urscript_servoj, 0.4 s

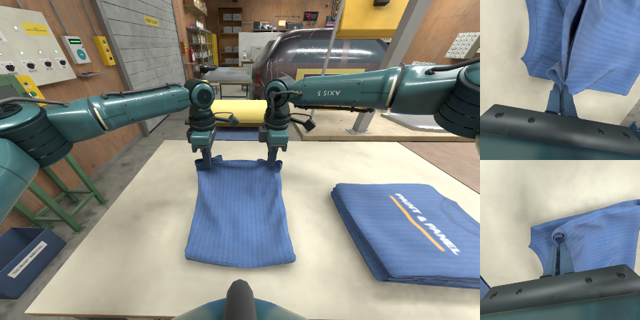R joints 114 20 -114 79 -65 81 -38, 522 -98 960, 0 0 -100, -100 1 0, 4. L joints 100 23 -93 79 99 -94 -36, 524 102 955, -1 1 -100, -100 2 1, 4. Torso joints 317. Base. Head 0 36. Camera 117 0 1261, 81 0 -59, 0 -100 0
servoj([1.9955, 0.3567, -1.9863, 1.3802, -1.1287, 1.4131, -0.6580]) # right
rq_move(245) # right
servoj([1.7494, 0.4090, -1.6187, 1.3702, 1.7273, -1.6382, -0.6281]) # left
rq_move(246) # left
set_torso([0.317])
set_base([0.000, 0.000, 0.0000])
set_head([0.0000, 0.6276])

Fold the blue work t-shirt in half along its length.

servoj([1.9169, 0.3140, -2.0002, 1.2708, -1.1580, 1.3827, -0.7167]) # right
rq_move(255) # right
servoj([1.6931, 0.3645, -1.6343, 1.2614, 1.6843, -1.5967, -0.6954]) # left
rq_move(255) # left
